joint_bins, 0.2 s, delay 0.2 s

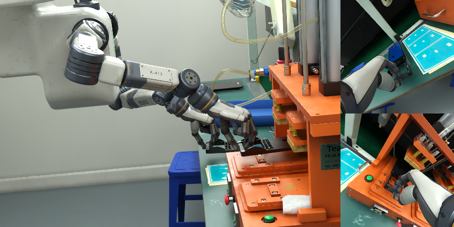R joints 40 85 -63 112 43 -35 49, 448 -337 163, 13 0 -99, 99 2 13, 6, tips 15 36 124, 24 57 125, 7 57 125, -10 43 56, -22 41 51. L joints 0 16 -46 115 -23 -75 52, 368 43 49, 11 1 -99, -99 -3 -11, 6, tips 14 -36 124, 24 -57 126, 7 -58 125, -10 -41 57, -21 -41 52. Torso joints 606. Camera 336 -1739 630, -4 97 -25, 99 2 -10

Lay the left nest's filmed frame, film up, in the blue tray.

128 128 128 128 128 128 128 0 128 128 128 128 128 128 128 128 128 128 128 128 128 128 128 127 155 146 133 154 140 127 0 128 128 128 128 128 128 128 128 128 128 128 128 128 128 128 128
